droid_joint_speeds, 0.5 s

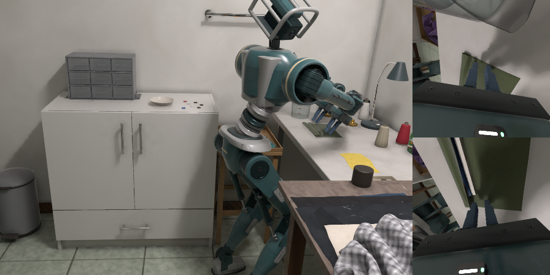R joints 66 -8 -74 42 87 -98 -24, 444 73 788, -48 14 -87, 83 -26 -50, 16. L joints 77 24 -97 49 -87 103 -81, 501 257 786, -47 15 -87, 83 -26 -50, 16. Torso joints 348. Base. Camera -842 -1400 1416, 36 87 -35, 93 -37 4

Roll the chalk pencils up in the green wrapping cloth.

[0.02, 0.04, -0.02, 0.11, -0.04, 0.03, 0.06, 0.85, 0.02, 0.05, 0.02, 0.10, -0.01, -0.06, 0.04, 0.85, 0.000, 0.000, 0.000, 0.000]
